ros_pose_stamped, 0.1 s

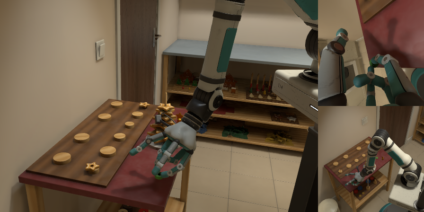R 561 72 68, 58 31 -76, -82 23 -53, 70, tips 0 -93 146, 14 -5 146, -12 -17 93, -10 13 147, -86 -28 147. Base. Camera 684 790 566, -14 -91 -38, -99 14 4
pose: {position: {x: 0.5606, y: 0.0717, z: 0.0679}, orientation: {x: -0.616, y: 0.706, z: -0.076, w: 0.341}}
gripper: {position: 0.0704}
thumb: {thumb_x: 0.0000, thumb_y: -0.0930, thumb_z: 0.1456}
index: {index_x: 0.0143, index_y: -0.0047, index_z: 0.1458}
middle: {middle_x: -0.0120, middle_y: -0.0168, middle_z: 0.0931}
ring: {ring_x: -0.0095, ring_y: 0.0128, ring_z: 0.1474}
little: {little_x: -0.0855, little_y: -0.0278, little_z: 0.1466}
base: {forward: 0.0000, left: 0.0000, turn_left: 0.000}

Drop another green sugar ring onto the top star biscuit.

pose: {position: {x: 0.5563, y: 0.0519, z: 0.0953}, orientation: {x: -0.600, y: 0.719, z: -0.085, w: 0.341}}
gripper: {position: 0.0554}
index: {index_x: 0.0073, index_y: -0.0002, index_z: 0.1419}
middle: {middle_x: -0.0119, middle_y: -0.0167, middle_z: 0.0931}
ring: {ring_x: -0.0019, ring_y: 0.0064, ring_z: 0.1423}
little: {little_x: -0.0855, little_y: -0.0279, little_z: 0.1467}
